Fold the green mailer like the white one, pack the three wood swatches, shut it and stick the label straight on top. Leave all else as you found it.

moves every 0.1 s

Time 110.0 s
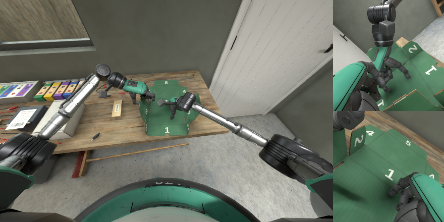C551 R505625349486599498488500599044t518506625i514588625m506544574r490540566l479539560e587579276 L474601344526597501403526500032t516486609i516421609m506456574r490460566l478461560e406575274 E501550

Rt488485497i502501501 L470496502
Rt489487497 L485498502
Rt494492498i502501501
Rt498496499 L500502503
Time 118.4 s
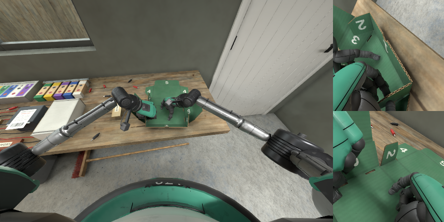C551 R497626347473595485451500587052t515501624i516592626m506544574r490540566l479539560e588576278 L476619334477593530403478491002t519467607i519447607m506455563r490457556l478459551e400576266 E501550

Rt494509500 Lt499509500i498486501m500501505r500503503l501502503
Lt499508501i498487501m500501503r500502506l500502505
Rt495509500 Lt499503500m500501507
Lt499499500m500500506r500500503l500500502
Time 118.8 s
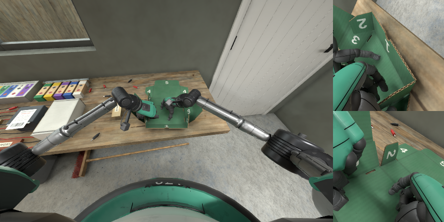C551 R497626347473595485451500587051t515501624i515592626m506544574r490540566l479539560e588576278 L476619334477593530403478491015t518475607i517433608m506456569r490460561l478461555e400576266 E501550

Rt495509501 Lm500500506r500500502l500499503
L500499502m500500503r500500502
L500489499r500500502
L500476499r500500502l501500501
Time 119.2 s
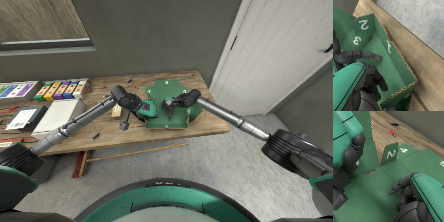C551 R497626347473595485451500587051t515501624i515592626m506544574r490540566l479539560e588576278 L476617333477593530403478491014t517474607i517432608m506456574r490460563l478460558e400575266 E501550

Ri500491500 L500464506501500500500r500500502l501500501
Rt496510501 L499460518502499500500r500500502
L498469534505500500500l500501501
Rt496509500 L497482547506500500500
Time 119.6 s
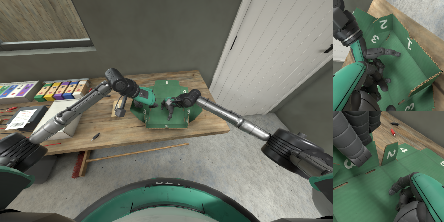C551 R497626347474595485451500587051t515502625i515591625m506544574r490540566l479539560e588576279 L475602342477591535403479490014t517474607i517432608m506457574r490460566l479461559e401572272 E501550

Ri499492500 L495492554507500500500
L496497554507500500500
L497513549
L499530543501500500500
